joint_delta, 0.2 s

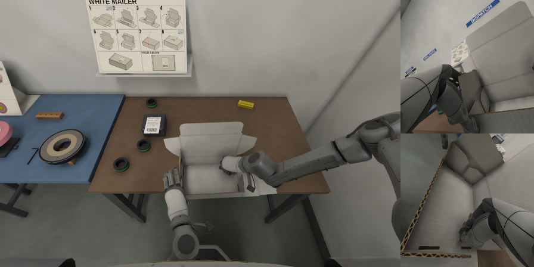R joints 58 48 -117 100 -18 -25 75, 498 -135 19, 22 -13 -97, 39 92 -4, 0, tips 16 35 136, 24 48 133, 6 49 132, -11 54 130. L joints -21 9 -48 98 -97 -58 114, 399 81 104, 71 6 -70, -63 -37 -68, 104, tips 9 10 132, 25 -115 134, 6 -111 135, -11 -112 131. Torso joints 888. Base. Head 0 52. Camera 123 0 781, 62 0 -78, 0 -100 0

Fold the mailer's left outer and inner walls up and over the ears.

R466495526470473521506500t505538484i496486493m500497499r500500500 L507483498499505509440499t500497501i501496497r499500500 T499 B500500500 E500500
